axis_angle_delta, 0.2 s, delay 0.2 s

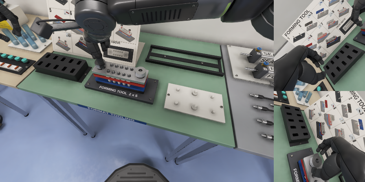R 494 129 110, 0 0 -100, 90 43 -1, 45, tips 15 17 124, 24 76 125, 6 77 125, -10 40 66, -22 39 59. L 530 393 181, 7 -4 -100, -84 53 -8, 18, tips 15 -30 125, 24 -63 126, 6 -63 125, -10 -40 66, -21 -39 60. Camera 159 3 397, 58 -1 -81, 0 -100 0

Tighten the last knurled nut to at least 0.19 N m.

right position: 0.0 0.0 -1.2; gripper: 4.5; thumb: -0.1 0.0 0.0; index: 0.0 0.0 0.0; middle: 0.1 0.0 0.0; ring: 0.0 0.0 -0.1; little: 0.0 0.0 0.0
left position: 0.0 0.0 0.0; thumb: 0.0 0.1 -0.1; index: 0.0 0.0 0.0; middle: 0.0 -0.1 0.0; little: 0.0 0.0 0.0
